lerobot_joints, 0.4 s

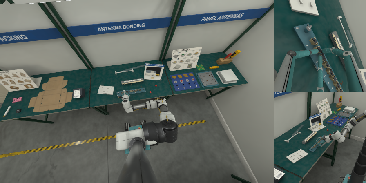R joints 42 19 -96 104 -9 -82 153, 548 76 52, 75 7 -66, 41 -83 37, 14, tips 0 -13 199, 12 7 199, -12 6 199. Torso joints 458. Base. Camera 38 -14 1161, 41 -6 -91, -16 -99 0
{"j1.pos": 42.0, "j2.pos": 19.2, "j3.pos": -95.7, "j4.pos": 103.8, "j5.pos": -9.1, "j6.pos": -81.7, "j7.pos": 152.8, "grip.pos": 8, "thumb_x.pos": 0.0, "thumb_y.pos": -13.5, "thumb_z.pos": 199.3, "index_x.pos": 12.2, "index_y.pos": 6.6, "index_z.pos": 199.0, "middle_x.pos": -11.8, "middle_y.pos": 6.4, "middle_z.pos": 199.1, "t1.pos": 458.0, "forward.pos": 0.0, "left.pos": 0.0, "turn_left.pos": 0.0}

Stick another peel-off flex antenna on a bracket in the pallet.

{"j1.pos": 45.7, "j2.pos": 20.0, "j3.pos": -92.2, "j4.pos": 106.2, "j5.pos": 4.2, "j6.pos": -80.1, "j7.pos": 144.6, "grip.pos": 8, "thumb_x.pos": 0.0, "thumb_y.pos": -12.9, "thumb_z.pos": 198.8, "index_x.pos": 11.9, "index_y.pos": 6.6, "index_z.pos": 198.9, "middle_x.pos": -12.2, "middle_y.pos": 6.5, "middle_z.pos": 199.2, "t1.pos": 458.1, "forward.pos": 0.0, "left.pos": 0.0, "turn_left.pos": 0.0}
